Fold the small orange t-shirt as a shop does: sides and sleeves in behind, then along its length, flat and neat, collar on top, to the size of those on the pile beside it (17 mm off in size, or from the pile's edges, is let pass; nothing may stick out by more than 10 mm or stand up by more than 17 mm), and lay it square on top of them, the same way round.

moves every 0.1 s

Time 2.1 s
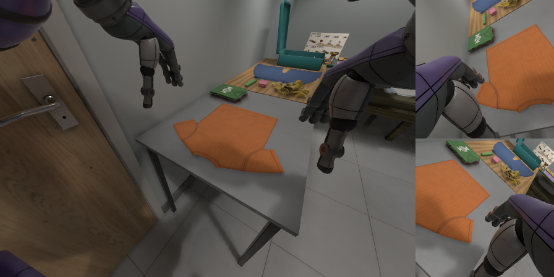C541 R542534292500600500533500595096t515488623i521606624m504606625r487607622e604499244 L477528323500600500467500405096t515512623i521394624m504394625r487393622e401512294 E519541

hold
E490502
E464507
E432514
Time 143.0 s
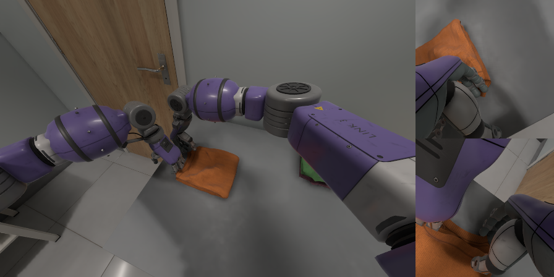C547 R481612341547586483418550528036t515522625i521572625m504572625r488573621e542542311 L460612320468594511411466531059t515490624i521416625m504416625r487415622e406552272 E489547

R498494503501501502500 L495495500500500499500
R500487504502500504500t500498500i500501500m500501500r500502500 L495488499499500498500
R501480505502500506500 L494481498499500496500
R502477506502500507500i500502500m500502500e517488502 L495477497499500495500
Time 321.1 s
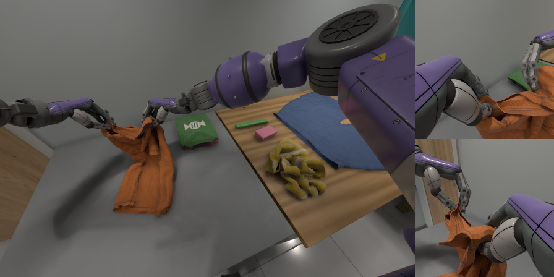C547 R450579339444575464425473560000t515545622i524556626m504556625r487550622e552517311 L421573334540591514498516401000t516455622i520442626m504446625r487449622e386562235 E489547

R490499522498502499500 L491500516497498501500
R490501522498501498500 L491500516
R490500521e476506500 L491500516498499500500
R490500521499501499500e480512500 L491500515498499500500
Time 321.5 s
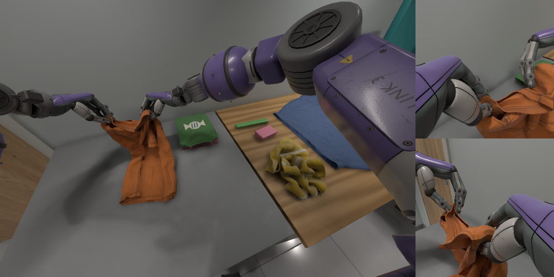C547 R445579348445575463425476562000t515545622i524556626m504556625r487550622e542518311 L417573341539591511500512401000t516455622i520442626m504446625r487449622e389562243 E489547

R490500521499502499500e480514500 L492500515498498501500
R491501518499501499500e481515499 L493501513498498501500
R492499517499501499500e481515499 L492499512
R493500515499501499500e482514497 L494499510499499500500
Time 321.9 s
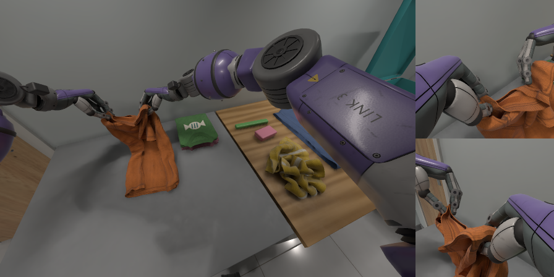C547 R441579357445575462426478564000t515546622i524556626m504556625r487550622e533524311 L414574346539592509502509400000t516455622i520442626m504446625r487449622e391560249 E489547

R494500512e483514498 L495500508
R496500508e487510498 L496499506499500500500
R497500505500501500500e492507499 L497500504
Re497505500
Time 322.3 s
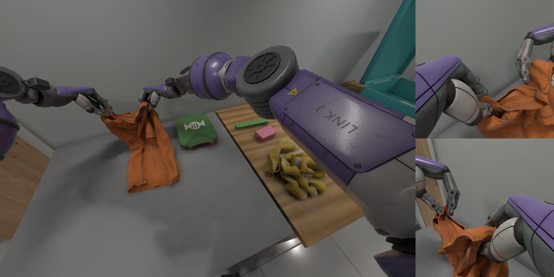C547 R439579361446575462426479564000t515546622i524556626m504556625r487550622e528529309 L412574349539592508502508400000t516455622i520442626m504446625r487449622e392559252 E489547

R500500501
R500500501500500500500 L500500500
hold
hold
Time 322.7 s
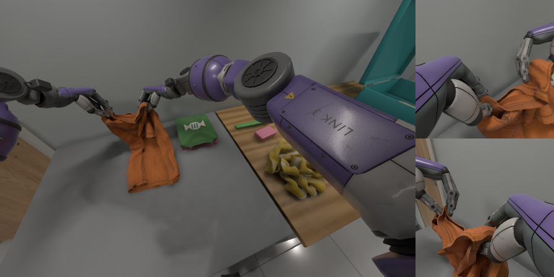C547 R439580361446575462426479564000t515546622i524556626m504556625r487550622e527531309 L412574350539592508502508400000t516455622i520442626m504446625r487449622e392559252 E489547

hold
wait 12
R501500500
R502502500 L501501499
R503504500500499501500 L503502498
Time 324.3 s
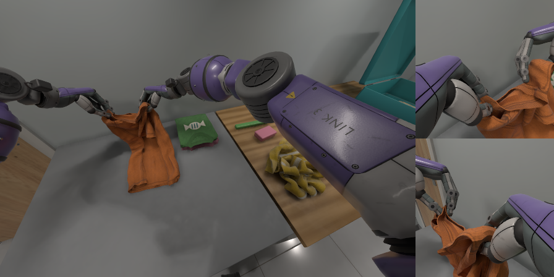C547 R439580361446575462426479564000t515546622i524556626m504556625r487550622e528531309 L412574349539592508502508400000t516455622i520442626m504446625r487449622e392560252 E489547

R504507499501498501500 L504505497501499501500
R506508499501498502500 L506506496502499501500
R507510498501498503500e511511503 L507507494502499501500
R508510497502497503500 L508507493503500502500
